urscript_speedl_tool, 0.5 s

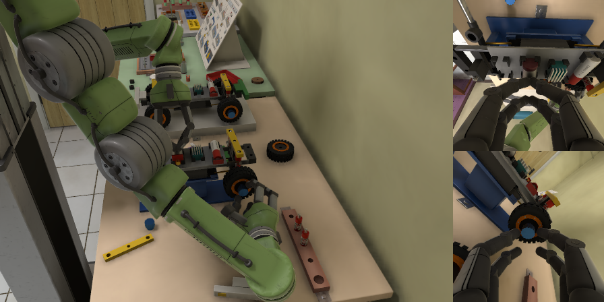R 53 588 643, -9 18 98, 58 -79 20, 26, tips 18 -21 147, 18 21 146, -18 20 146, -18 -20 147. L -118 497 719, 10 82 -56, 98 0 18, 0, tips 18 7 147, 18 -4 144, -18 -5 147, -18 7 147. Base. Camera 670, 0 58 81, 100 0 0

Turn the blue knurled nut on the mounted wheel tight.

speedl(in_tool([0.014, 0.029, -0.003, 0.00, -0.08, -1.80]), a=5) # right
rq_move(244) # right
set_thumb([0.000, 0.012, -0.002]) # right
set_index([0.000, -0.008, 0.000]) # right
set_middle([0.000, -0.009, 0.000]) # right
set_ring([0.000, 0.011, 0.000]) # right
speedl(in_tool([0.000, 0.000, 0.000, 0.00, 0.00, 0.00]), a=5) # left
rq_move(255) # left
set_thumb([0.000, 0.000, 0.000]) # left
set_index([0.000, 0.000, 0.000]) # left
set_middle([0.000, 0.000, 0.000]) # left
set_ring([0.000, 0.000, 0.000]) # left
set_base([0.000, 0.000, 0.000])
